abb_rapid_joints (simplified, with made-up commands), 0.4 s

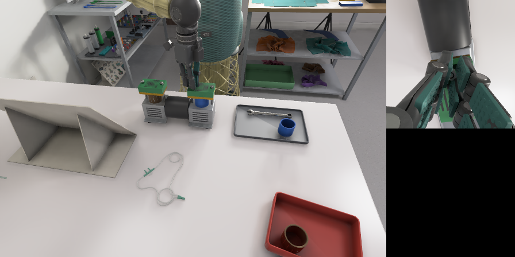R joints 121 24 68 93 117 81 1, 755 -3 176, 0 0 -100, -87 50 0, 8. Torso joints 434. Base. Camera 1402 114 603, -69 -13 -71, -13 99 -5
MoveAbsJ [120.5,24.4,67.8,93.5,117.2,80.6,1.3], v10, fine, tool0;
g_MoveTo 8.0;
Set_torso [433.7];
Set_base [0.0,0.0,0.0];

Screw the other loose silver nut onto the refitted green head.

MoveAbsJ [125.2,22.4,61.2,93.4,122.2,76.4,48.4], v80, fine, tool0;
g_MoveTo 0.2;
Set_torso [432.6];
Set_base [-0.2,0.0,0.0];
